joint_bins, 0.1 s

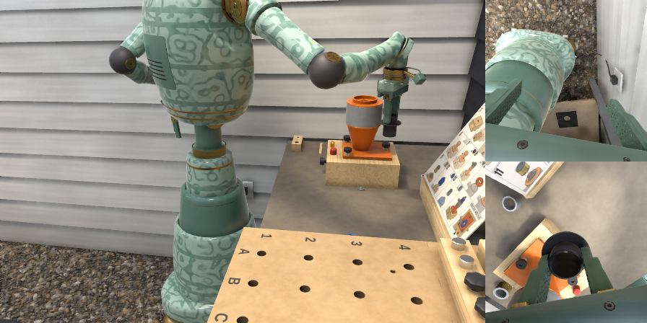R joints 9 59 -3 97 100 -119 -56, 376 -492 988, 2 1 -100, -97 -24 -2, 39. L joints -56 -10 16 129 39 -81 115, 44 266 816, 6 -10 -99, 91 40 1, 110. Torso joints 452. Base. Camera -688 -1310 1395, 49 78 -39, 84 -55 -4

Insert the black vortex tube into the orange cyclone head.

144 133 116 135 144 117 147 67 128 128 128 128 128 128 128 255 128 128 128 128
